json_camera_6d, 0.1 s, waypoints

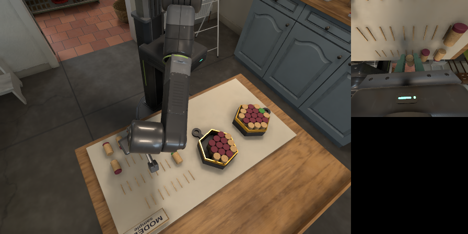R -138 77 640, -29 13 95, -82 47 -32, 22. Base. Camera 632, 4 -56 -83
{"arm": {"position": [-0.138, 0.077, 0.640], "rotation": [0.491, 0.870, 0.030, -0.820, 0.474, -0.321], "gripper": 0.022}, "base": [0.000, 0.000, 0.000]}

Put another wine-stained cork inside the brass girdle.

{"arm": {"position": [-0.078, 0.068, 0.606], "rotation": [0.711, 0.673, -0.203, -0.697, 0.636, -0.332], "gripper": 0.000}, "base": [0.000, 0.000, 0.000]}
